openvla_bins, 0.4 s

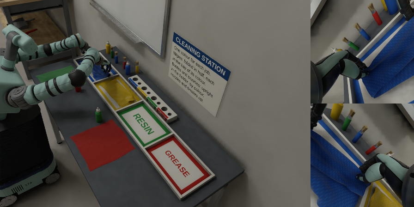R -338 -220 1716, -9 70 70, 78 -39 49, 2, tips 12 32 104, 18 44 106, 4 47 105. L -447 -319 1811, -7 73 68, -79 38 -49, 0, tips 13 -31 105, 18 -43 106, 3 -43 105. Base. Camera 1066, 7 -73 -68

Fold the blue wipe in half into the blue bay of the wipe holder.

125 111 110 128 128 128 0 128 128 128 128 129 129 128 128 128 125 110 109 128 128 128 0 128 128 128 128 128 128 128 128 128 128 128 128
